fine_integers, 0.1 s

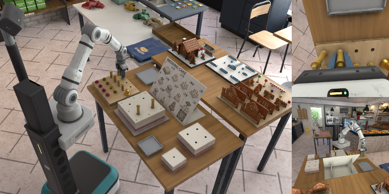R 614 7 63, 1 -1 -100, -39 -92 0, 23. Base. Camera -712 -1073 1330, 63 41 -66, 55 -84 1
61365,691,6289,30732,-6226,156,2281,0,0,0

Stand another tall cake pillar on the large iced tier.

61380,692,8961,30738,-6233,178,0,1,0,0
